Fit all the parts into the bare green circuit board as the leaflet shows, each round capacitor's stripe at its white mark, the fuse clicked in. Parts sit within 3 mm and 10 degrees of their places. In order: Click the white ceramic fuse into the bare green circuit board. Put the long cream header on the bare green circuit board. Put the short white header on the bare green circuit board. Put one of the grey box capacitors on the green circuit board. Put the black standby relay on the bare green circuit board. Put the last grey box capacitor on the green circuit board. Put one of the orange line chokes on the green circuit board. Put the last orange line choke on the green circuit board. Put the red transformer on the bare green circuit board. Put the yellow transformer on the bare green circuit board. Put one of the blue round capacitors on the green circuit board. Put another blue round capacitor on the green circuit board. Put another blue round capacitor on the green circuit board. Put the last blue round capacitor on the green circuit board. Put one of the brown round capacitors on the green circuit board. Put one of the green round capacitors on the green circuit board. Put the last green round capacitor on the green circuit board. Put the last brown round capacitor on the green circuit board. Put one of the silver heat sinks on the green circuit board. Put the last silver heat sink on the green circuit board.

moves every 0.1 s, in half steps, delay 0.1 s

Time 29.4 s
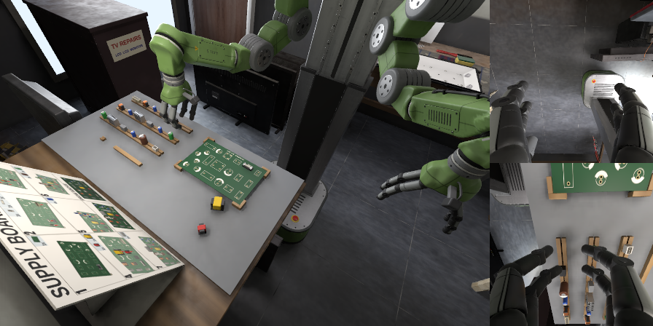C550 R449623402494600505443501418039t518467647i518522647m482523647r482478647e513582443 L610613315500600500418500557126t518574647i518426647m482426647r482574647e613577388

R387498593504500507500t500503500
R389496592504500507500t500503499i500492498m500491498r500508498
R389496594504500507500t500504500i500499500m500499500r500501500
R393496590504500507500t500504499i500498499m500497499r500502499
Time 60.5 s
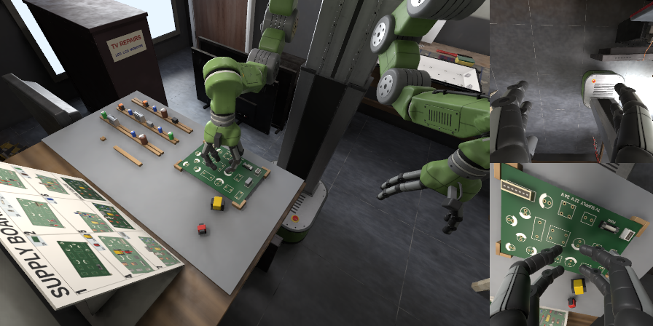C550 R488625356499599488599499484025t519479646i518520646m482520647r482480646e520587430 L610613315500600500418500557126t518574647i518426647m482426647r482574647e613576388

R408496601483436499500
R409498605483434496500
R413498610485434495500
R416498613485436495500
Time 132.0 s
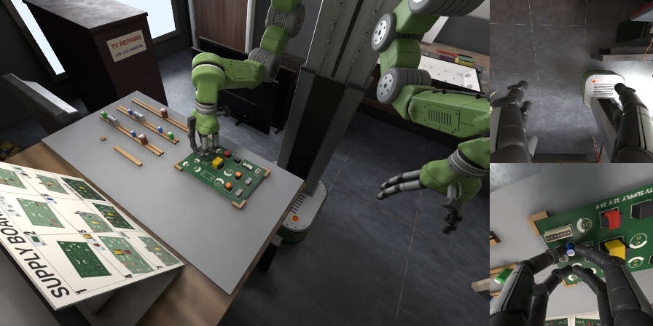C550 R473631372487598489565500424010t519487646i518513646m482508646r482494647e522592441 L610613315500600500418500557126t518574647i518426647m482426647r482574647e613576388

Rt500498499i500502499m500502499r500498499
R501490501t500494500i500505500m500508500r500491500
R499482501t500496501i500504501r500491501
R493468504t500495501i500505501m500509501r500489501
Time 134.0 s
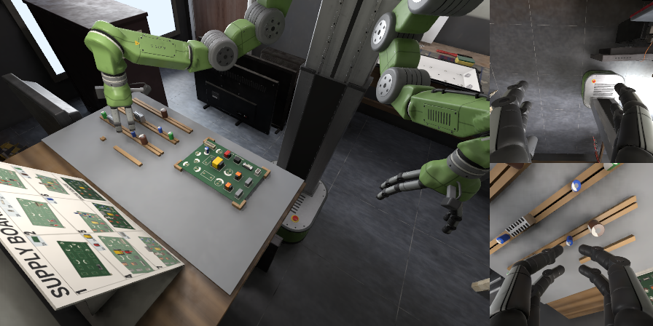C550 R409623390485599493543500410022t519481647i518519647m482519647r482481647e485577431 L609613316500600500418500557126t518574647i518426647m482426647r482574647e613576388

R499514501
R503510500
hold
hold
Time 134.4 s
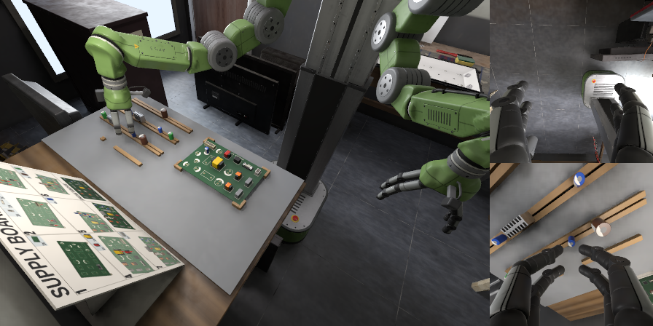C550 R408626390485599493543500410022t519481647i518519647m482519647r482481647e484578431 L610613316500600500418500557126t518574647i518426647m482426647r482574647e613576388

R501500501
hold
R501498501
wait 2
R503498500
hold
R504498502
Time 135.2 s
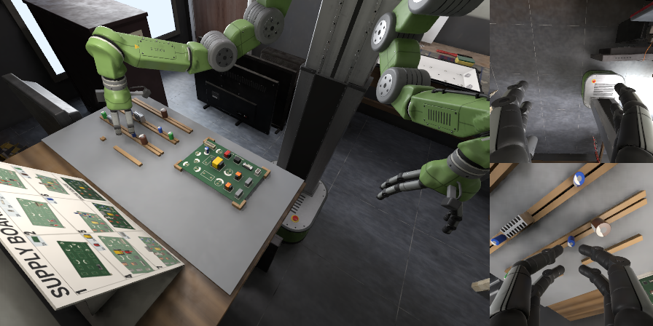C550 R408626390485599492543500410022t519481647i518519647m482519647r482481647e484578431 L610613315500600500418500557126t518574647i518426647m482426647r482574647e613576388

hold
hold
hold
R501506501
R503516500
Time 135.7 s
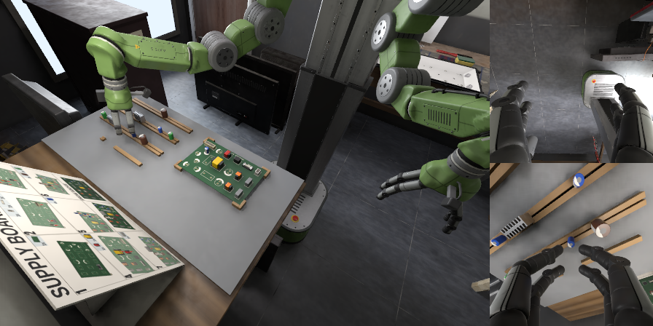C550 R408626390484599492543500410022t519481647i518519647m482519647r482481647e484578431 L610613315500600500418500557126t518574647i518426647m482426647r482574647e613576388

R503522500
R501522501t500503500i500497500m500497500r500503500
R501514501t500505500i500495500m500495500r500505500
R503508503t500505500i500495500m500495500r500505500
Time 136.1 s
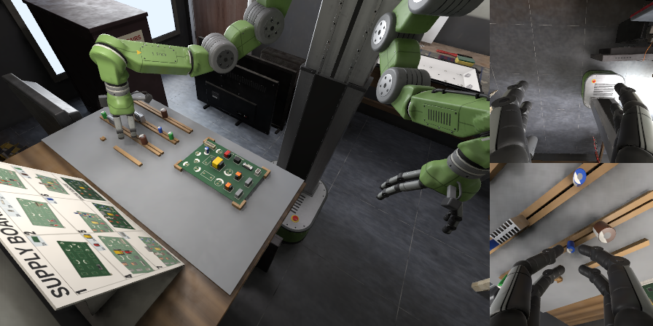C550 R408631390485599493543500410020t519482647i518518647m482518647r482482647e485579431 L610613315500600500418500557126t518574647i518426647m482426647r482574647e613576388

Rt500505500i500495500m500495500r500505500
R501500501t500505500i500495500m500495500r500505500
Rt500505500i500495500m500495500r500505500
Rt500500499i500500499m500495500r500505500
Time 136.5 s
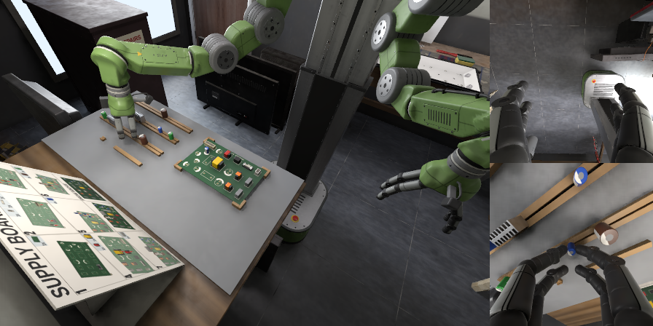C550 R408631390485599492543500410010t519487647i518514647m482512647r482488647e485580431 L610613316500600500418500557126t518574647i518426647m482426647r482574647e613576388

Ri500500499m500495500r500506500
Rt500500499m500494500r500506500
Rt500505499i500493498m500495498r500505498
Rt500512495i500483493m500486492r500514492
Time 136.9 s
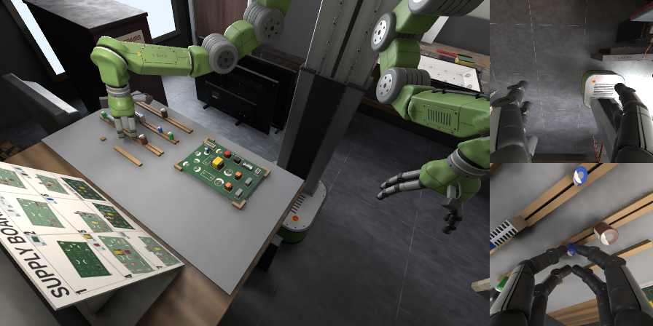C550 R408632390485599493543500410011t519487647i518514647m482507647r482493647e485580431 L609613315500600500418500557126t518574647i518426647m482426647r482574647e613576388

hold
hold
R503490500t500511495i500484493m500487493r500513493
R504480502t500511496m500487494
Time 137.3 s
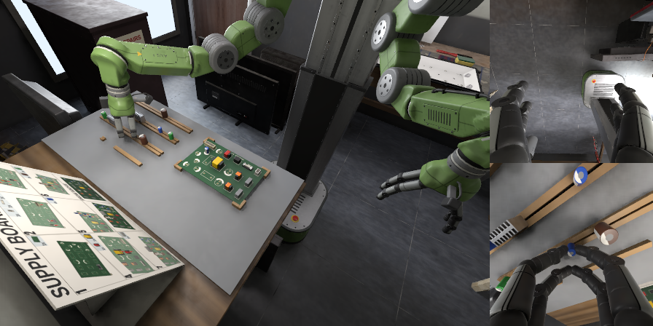C550 R408631390485599493543500410007t519489646i518512646m482506645r482495645e485580431 L610613316500600500418500557126t518574647i518426647m482426647r482574647e613576388

R510464499500506500500
R517452495500514500500
R532454488500526500500t500512495i500482493m500485493r500514493
R549466483500538500500t500514494i500479491m500482491r500517491
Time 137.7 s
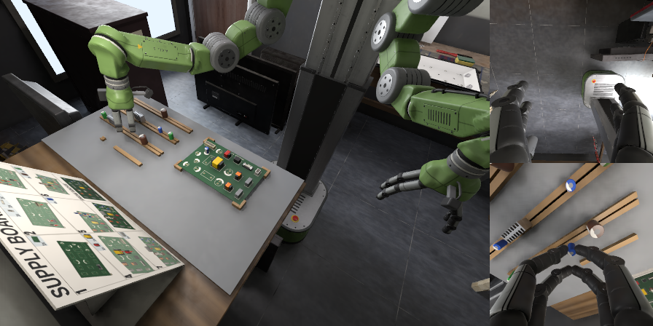C550 R410623389484598493536500407007t519489647i518512646m482506645r482495645e486579431 L609613316500600500418500557126t518574647i518426647m482426647r482574647e613576388

R568480474500552500500t500516492i500476488m500479488r500520488
R585492469501566499500t500519490i500473485m500476486r500523486
R598500466501576499500t500521489i500471484m500474484r500526484
R605500462500582500500t500522488i500469482m500472482r500528482
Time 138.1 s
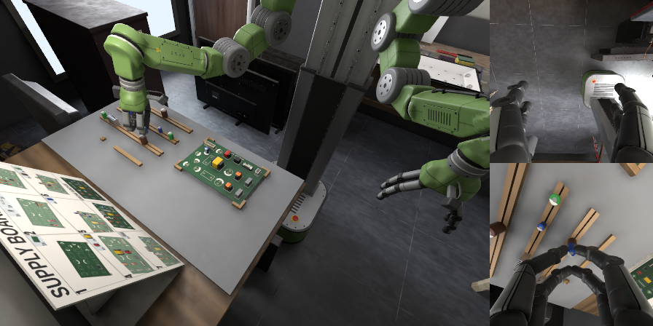C550 R426620383482598501496500400006t519489646i518512646m482505645r482495645e494581429 L610613315500600500418500557126t518574647i518426647m482426647r482574647e613576388

R611500459500586500500
R611500459500586497500
R605500462500580497500
R600502464500572497500
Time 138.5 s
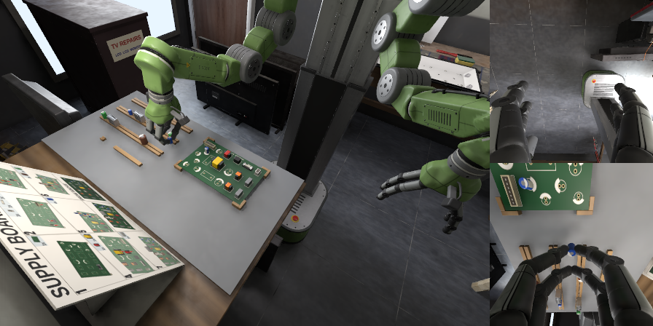C550 R449620375486598510439499421006t519490646i518512646m482505645r482495645e504584425 L610613315500600500418500557126t518574647i518426647m482426647r482574647e613576388

R584506471500560497500
R565514477501548499500
R543524485500532500500
R526530493499520499500
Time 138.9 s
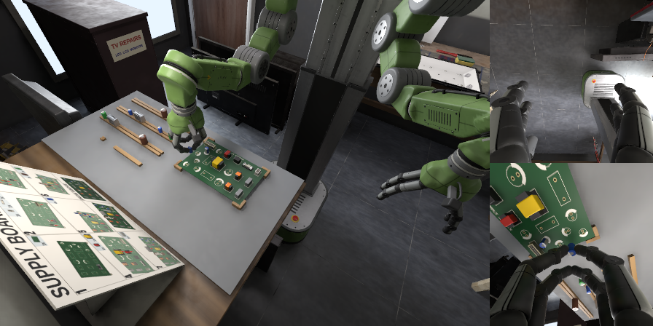C550 R465622369491598516413500452006t519490646i518512646m482505645r482495645e510583422 L610613315500600500418500557126t518574647i518426647m482426647r482574647e613576388

R511528498
R504522499
R501512501
hold
